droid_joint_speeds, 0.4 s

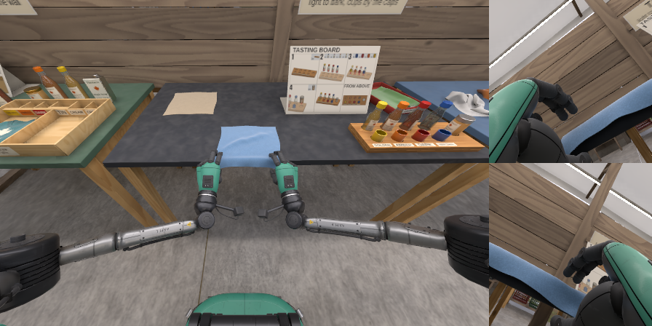R joints 59 43 -100 96 -67 -71 134, 573 -107 -8, 89 19 -41, 42 0 91, 50, tips 15 14 124, 24 79 126, 6 79 125, -10 40 66, -22 39 60. L joints 48 39 -86 97 -67 -71 119, 570 96 0, 91 -5 -42, -42 -1 -91, 50, tips 15 -14 124, 24 -79 125, 6 -79 125, -10 -40 66, -21 -39 59. Torso joints 219. Base. Head 0 38. Camera 153 0 448, 68 0 -73, 0 -100 0

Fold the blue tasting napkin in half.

[0.04, 0.02, 0.02, 0.04, 0.04, 0.03, -0.04, 0.47, 0.000, 0.000, 0.000, 0.000, 0.000, 0.000, 0.000, 0.000, 0.000, 0.000, 0.000, 0.000, 0.000, 0.000, 0.000, 0.03, 0.02, 0.02, 0.03, 0.04, 0.03, -0.03, 0.48, 0.000, 0.000, 0.000, 0.000, 0.000, 0.000, 0.000, 0.000, 0.000, 0.000, 0.000, 0.000, 0.000, 0.000, 0.000, 0.000, 0.000, 0.000, 0.000, 0.00, 0.00]
